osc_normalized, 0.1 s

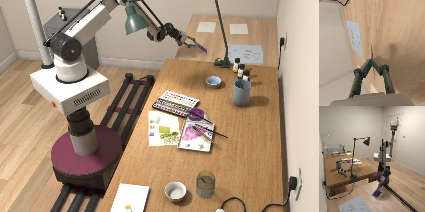R 947 -97 693, 66 -47 -59, -48 34 -81, 2. Base. Camera -663 -1637 1883, 50 62 -61, 75 -66 -5

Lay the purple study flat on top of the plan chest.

[-0.011, 0.009, -0.057, 0.000, 0.000, 0.000, 1.00, 0.000, 0.000, 0.000]
